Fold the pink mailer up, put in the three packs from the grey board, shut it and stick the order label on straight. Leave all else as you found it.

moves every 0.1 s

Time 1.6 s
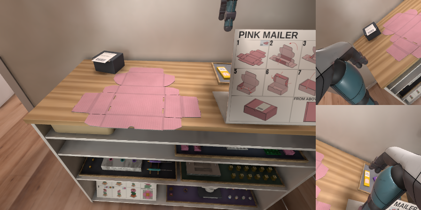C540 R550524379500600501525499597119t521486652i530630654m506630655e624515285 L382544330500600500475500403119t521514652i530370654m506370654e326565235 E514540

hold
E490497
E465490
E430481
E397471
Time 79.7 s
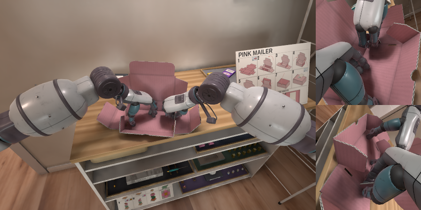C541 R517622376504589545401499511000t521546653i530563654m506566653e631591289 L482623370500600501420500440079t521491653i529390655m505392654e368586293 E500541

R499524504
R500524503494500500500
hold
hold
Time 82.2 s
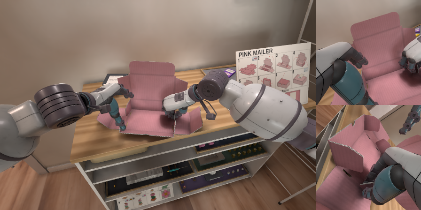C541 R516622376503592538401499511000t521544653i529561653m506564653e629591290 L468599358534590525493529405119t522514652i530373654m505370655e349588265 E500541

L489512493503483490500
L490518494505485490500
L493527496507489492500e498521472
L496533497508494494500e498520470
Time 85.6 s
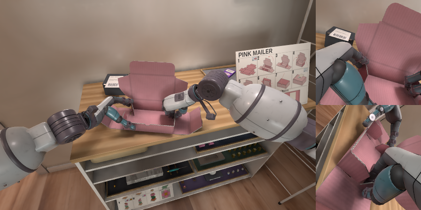C541 R516622377503592539401498511000t521544653i529561653m506564653e629591291 L470615369576560525525509403119t519513652i533371654m505370655e348596255 E500541

L513511504495488503500t502496501i494498499e520526510
L512511505495488502500t503496501e521525510
L508511505495491501500t504496501i493501500m501500500
Lt505495501i492502500
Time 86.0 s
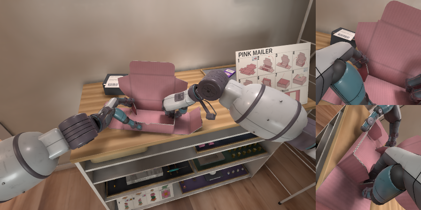C541 R516622377503592539401498511000t521544653i529561653m506564653e629591291 L473615369571562534537509408119t518513651i534368653m505370655e354604258 E500541

Lt506495501i491503500
L501511506t506496501i491504501m501501500
Lt506497501i490504501
Lt506497501i489505501
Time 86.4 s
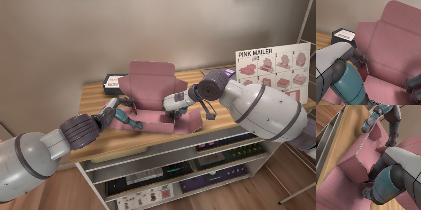C541 R516622377503592539401498511000t521544653i529561653m506564653e629591291 L474615369570562535538510408119t520511651i534368653m506370655e355605258 E500541

Li489505501
Lt506496502i489506501
Lt506496502i488506501
Lt506496502i488506501
Lt506496501i488506501
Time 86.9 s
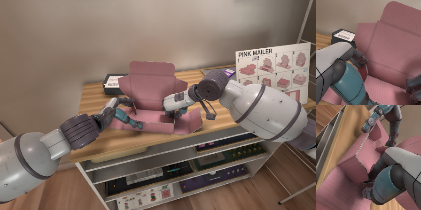C541 R516622377503592539401498511000t521544653i529561653m506564653e629591291 L473615369570562536538510408119t521512652i531369653m505371655e355605258 E500541

Lt506497500m501499499
Li489507501
Lt504496501i489507501m502499500
Lt506496501i489507501
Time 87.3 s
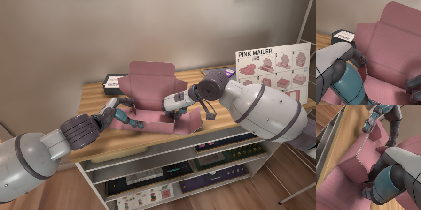C541 R516622377503592539401498511000t521544653i529561653m506564653e629591291 L473615369570562536538511408119t523512651i530370653m505371654e355605258 E500541

Lt505496501
Lt503495501i489507501
Li489508501m502498500
Lt501496501m503498500
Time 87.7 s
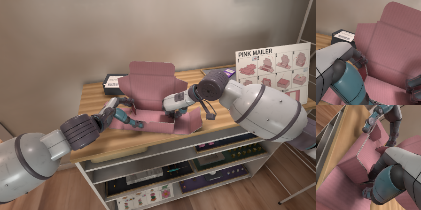C541 R516622377503592539401498511000t521544653i529561653m506564653e629591291 L473615369570562536538511408119t524511652i530370653m505371654e355605258 E500541

Lt501496501
Lt501496501
Lt501496501i488509501
Lt500496501
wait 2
Lt500495501m504497500
Li488510501
Li488512502m504497501
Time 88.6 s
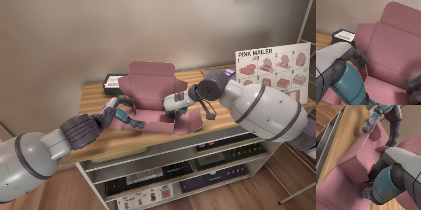C541 R516622377503592539401498511000t521544653i529561653m506564653e629591291 L474614369570562536538511408119t523512651i530370653m505371654e355605258 E500541

Li488514502
R501522502t501508498i500497499 Lt500495501i489516503
R501520502t500501500i500499500m500499500 Li489517503m504496500
R501517502t500499500i500501500m500501500 Lt499495501i489518503
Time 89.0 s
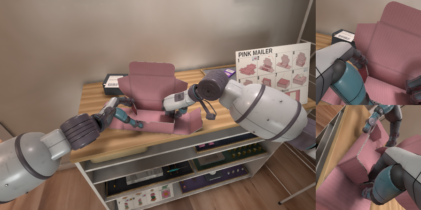C541 R516622377503592538401498511000t521543654i529561653m506564653e629591291 L473614369570562536538511408119t523512651i530371654m505372655e355605258 E500541

R501514502 Lm505494500
R501511502t500500499i500502500m500502500
R501508502t500499500i500503501m500502500 Lm505493499
R501500502t501503500i501506503m499500502 Li488515502m505492499
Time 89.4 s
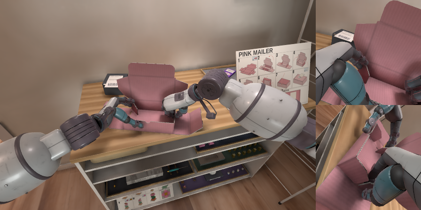C541 R516622376503593537401499511003t521541653i529562652m506566653e629591291 L474614369570562536539510408117t522512651i530375655m506373656e355605257 E500541

R501486501t501505499i501505502m499502501e502489505 Lm505491498
R501473500t500503499i500501500m500501500 Lm505490498
R502465499500502500500t499499500i499496498m501500499
R506468498499506502500t499497500m501499499 Lm505490498
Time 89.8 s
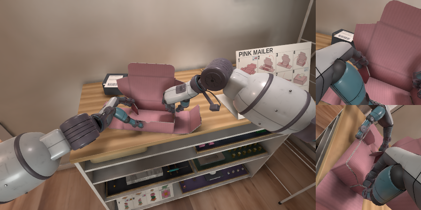C541 R517611375504593537401499513002t521543653i529565653m506567654e630586292 L474614369570562536539510408117t522511652i530375655m506373655e355605257 E500541

R514474498498513504500t500496500i500498499m500500499 Lm505489498
R521480497497517506500t500496500i500505500m500505500 Lt499496501
R524484496496519507500t500499500i501509501m500506501
R523484497496519507500t501501500i501509502m500505501 Lm505489498
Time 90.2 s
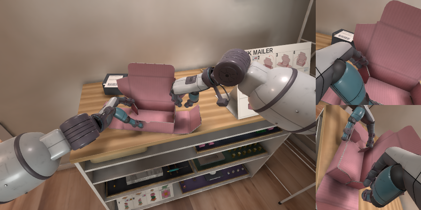C541 R524602373504594533406493532009t521540653i529568653m506571653e636583288 L473614369570562536539510408118t522511652i530375655m506372655e355605257 E500541

R523485497497519507500m499503501 Lt499496500
R522487496497519506500i500503501 Lm505488498
R522490496498519506500
R519493495498519506500i500501500m500501500 Lm504490499
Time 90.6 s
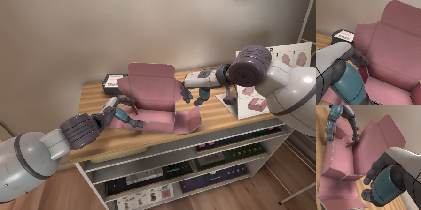C541 R534596370503596528420485559012t522541653i529574655m505574654e642581281 L473614369570562536539510408118t521511651i530374655m506370654e355605257 E500541

R518498495499520506500e513498482
R516503494500520505500 Lt500503501i495508502m501496500
R515505493500520505500 Lt500500501i498506502m500501500
R514507492500519505500 Li499505501
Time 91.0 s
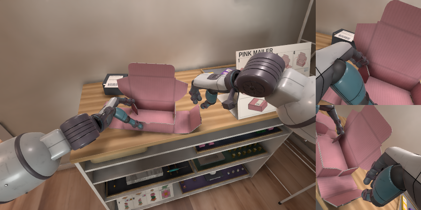C541 R541596366503596527441480578013t522541653i530574654m506574654e647582274 L473615369570562536539510408119t521515651i533374655m506369654e355605257 E500541

R514507493501519505500 Lm499503500
R515507493501520505500 Lt500491503i496509500m500506501
R515507492501520505500 Lt500492503i495507500m500505501
R512506493500516504500 Lt500494502i495506499m500503500
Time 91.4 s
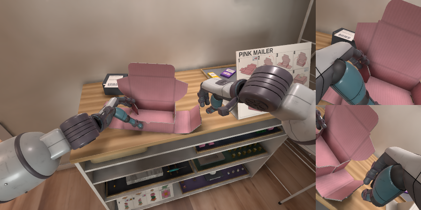C541 R547598362503596527465475590013t522541653i530574654m506574654e649585268 L473615369570562535539509408118t522513652i535375654m506375655e355604257 E500541

R506504497500509502500 Lt500496501
Lt500497501i495506501m500499500
Lt500498501i495506502
Li495505502
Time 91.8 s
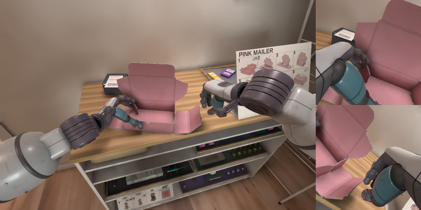C541 R548599362503596527470475592013t522541653i530574654m506574654e650586266 L473615369570562535539509408119t522514652i535375654m506374655e355604257 E500541

hold
Lt500498501
Li495506501
hold
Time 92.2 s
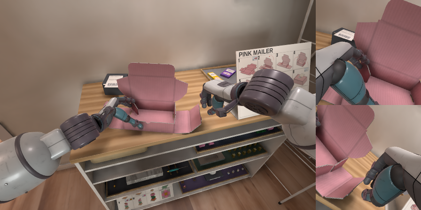C541 R548599362503596527470475592013t522541653i530574654m506574654e650586267 L473615369570562535539509408119t522515651i535374654m506374655e355604257 E500541

R501505502
R505519502499499501500
R509535502498499503500e510502480
R512544502498499504500
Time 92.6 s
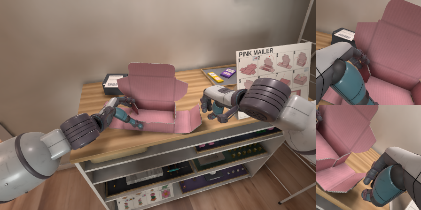C541 R550607362501597526469476592013t522541653i530574654m506574654e651586263 L473615369570562536539509408119t522515651i535374654m506374655e355604257 E500541

R510542502499498504500
R504537503499498504500
R497530503499499504500
R488518504499499503500 Lm500499500
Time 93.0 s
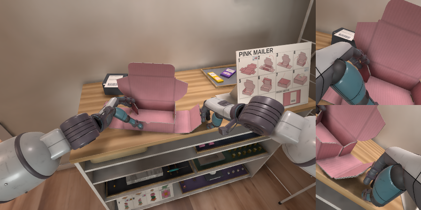C541 R550620362495597524469475592013t522541653i530574654m506574654e653589256 L473615369570562536539509408119t522515651i535374654m506374655e355604257 E500541

R482508504500499503500 L502510501495499500500
R479502504
R479501503500498503500 L502510501496498500500
R482495504501495504500
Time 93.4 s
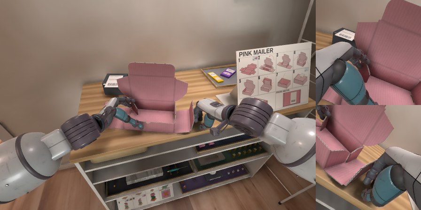C541 R543621363492597525468474591013t522541653i529574654m506574654e649594259 L473615369570562536540509409119t521515651i535374654m506373655e355605257 E500541

R487488504502490504500t500498500i501503500m500502500e503491504 L503510502
R490484503502485504500e508483502 L503509502495498500500
R491484502503482504500i501504500m500502500e510480500
R492487503504481504500t500497500i500505500m500503500
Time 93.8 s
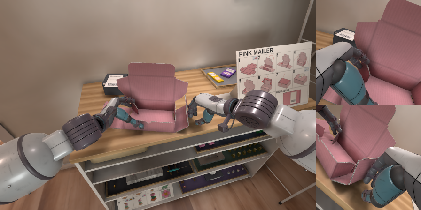C541 R537614364481595526452468582017t521539653i530577654m506576654e651589260 L474615369569562538541509409119t521515651i535374654m506373655e356606258 E500541

R493491503505480504500 L502510502496498499500
R493494503505480504500t500496500i500506501m500504500
R494495502505480504500
R494496502505481505500t500497500i500507501m500504500 L502509502495498500500
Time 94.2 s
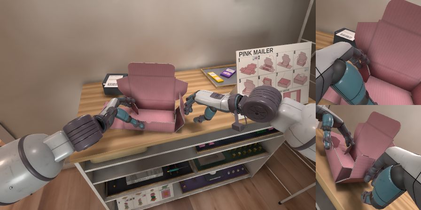C541 R534611364470592526433460563025t521535653i530581655m506581654e654583260 L474615369569562539543509410119t520515651i535374654m506373655e357607257 E500541

R493497503505481505500m500502500
R492499504506481506500t500497500i500507500m500503500
R491499504507481506500i500505500 L502510502
R490500504507481506500t500497500i500506500m500503500
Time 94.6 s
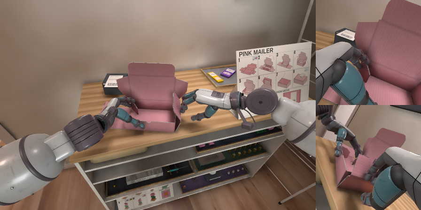C541 R531609365457587525423450541032t521533653i530586654m506584654e653582262 L474615369568562539544509410119t520515651i535374654m506373655e357608258 E500541

R488499504508481506500t500497500
R487501504508482506500m500502500
R486502504508482506500
R485504504509482506500i501502501
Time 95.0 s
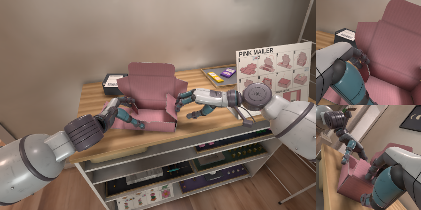C541 R527608366446581523421442518036t521530653i529588654m506586654e646593265 L474615369568562539544509410119t520515651i535374654m506373655e357608258 E500541

R484504503509483505500t500498500i501503501m500501500
R483505501506488502500m500501500
R482505499503493498500t500497500i500503500m500503500
R481505499500497492500
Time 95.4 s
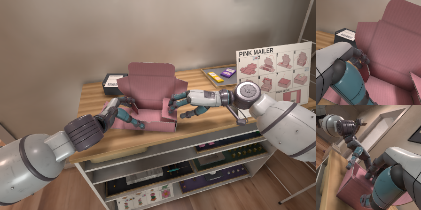C541 R519609366439577520421438498041t521528653i530592655m506588654e638601270 L474615369568562539544509410119t520515651i536374654m506373655e357608258 E500541

R482505500499500486500t501497500i500502500m500503500e500478521
R484504501498503482500i500502500m500502500e502469524
R487506501498504480500t500501500i500499500m500499500e501469524
R491507501498504480500t500506500i500495500m500498500e498473524
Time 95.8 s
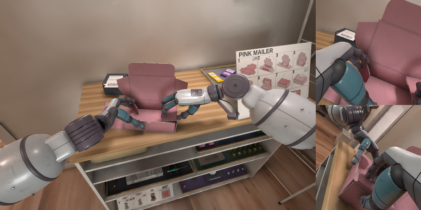C541 R514612366460590520409459502045t521526653i530593655m505589654e638592279 L474615369568562539544509410119t520515651i536374654m506373655e357608258 E500541

R494509501498503480500t501508499i500494499
R496510501498503480500i500496499m500498500
R497511501498503480500
R500511500498503482500
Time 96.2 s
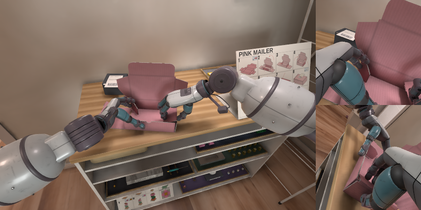C541 R514615365487597519401485507037t521530652i530588654m506587654e635584288 L474615369568562539544509411119t520515651i536374654m506373655e357608258 E500541

R503510500498503485500t502506500i500498500m500499500
R504508500499502490500i500497500
R502505500501501493500t500502500i500498500
R501504499502501495500t499501500i500497500m500497500
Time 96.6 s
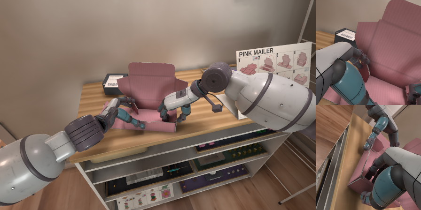C541 R516617365499598519401497510032t522535652i530588654m505587654e633580292 L474615369568562539544509411119t520515651i536374654m506373655e358608258 E500541

R501503499502501496500t499501500i500497500
R501503500501500498500i500497500
Rt500502500i500496500m500497500
R501504501m500497499
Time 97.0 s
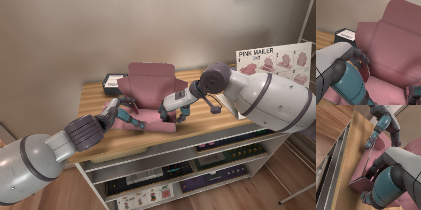C541 R516617364503598521401501510028t522537652i530586655m505585655e633580293 L474615369568562539544509411119t520515651i536374654m506373655e358608258 E500541

R501506501t500502500i500496499
R502508501t500502500i500496499m500497499
R502508501
R502507501
